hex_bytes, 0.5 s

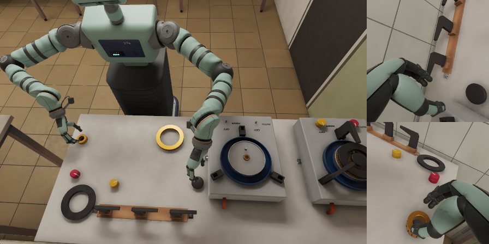R -517 842 449, 42 91 -2, -5 0 -100, 42, tips 13 12 104, 18 67 105, 4 67 105. L 27 735 241, 24 96 -16, 54 0 84, 42, tips 13 -12 105, 18 -66 106, 3 -67 105. Base. Camera 1673, -3 85 52, 100 4 0

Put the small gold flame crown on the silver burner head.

8088018038008008007A18008008008008008008008008007F980380780080080079D80080080080080080080080080080080B800
